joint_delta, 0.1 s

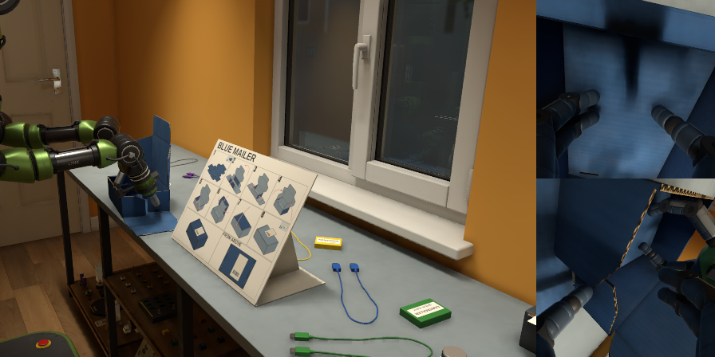R joints -1 -16 110 9 -67 -83, 465 -99 68, 41 74 -54, -23 65 72, 67, tips 0 -43 145, 12 41 147, -12 41 147. L joints -28 -4 99 -14 -58 -149, 461 31 20, -2 -9 -100, 100 -4 -1, 53, tips 0 36 145, 12 -35 147, -12 -34 146. Torso joints 633. Base. Camera -60 -1471 533, 56 78 -28, 82 -57 2

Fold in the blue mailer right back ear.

R452584448494380578498t500502501i500500500m500500500 L500493491496524512501t500500500i500497503m500500500 B500500500
